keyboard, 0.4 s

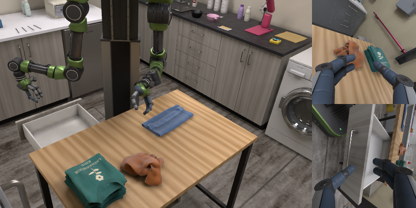R -680 1011 1518, 69 61 -39, 54 -79 -28, 39, tips 0 -28 145, 12 28 147, -12 27 147. L -30 817 1169, 2 38 -92, -81 -53 -24, 39, tips 0 29 146, 12 -27 146, -12 -27 147. Base. Camera 1851, 3 56 83, 100 -5 0

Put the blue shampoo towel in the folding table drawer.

R> a5 r23 s17 i1 q4 j7 x1 L> d11 r14 s12 k3 q4 j10
